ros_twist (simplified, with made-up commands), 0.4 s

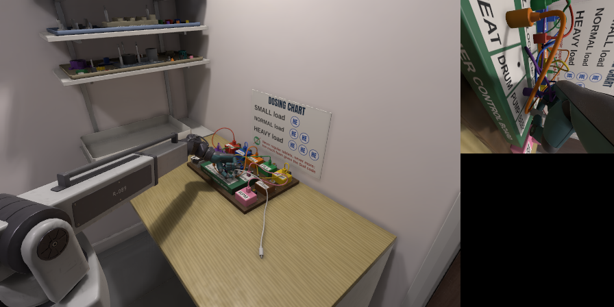R 725 125 68, -9 -75 -66, 99 -13 1, 0, tips 15 37 105, 19 57 103, 7 32 70, -8 29 63, -17 31 56. Base. Camera 99 -517 693, 60 63 -49, 72 -70 -3

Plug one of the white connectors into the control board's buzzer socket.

twist: {linear: {x: 0.001, y: 0.000, z: -0.001}, angular: {x: 0.00, y: 0.00, z: 0.00}}
gripper: {position: 0.000}
thumb: {thumb_x: 0.003, thumb_y: 0.011, thumb_z: -0.019}
index: {index_x: 0.002, index_y: -0.007, index_z: -0.019}
middle: {middle_x: 0.000, middle_y: 0.000, middle_z: 0.000}
ring: {ring_x: 0.000, ring_y: 0.000, ring_z: 0.000}
little: {little_x: -0.002, little_y: 0.000, little_z: 0.002}
cmd_vel: {linear: {x: 0.000, y: 0.000}, angular: {z: 0.000}}
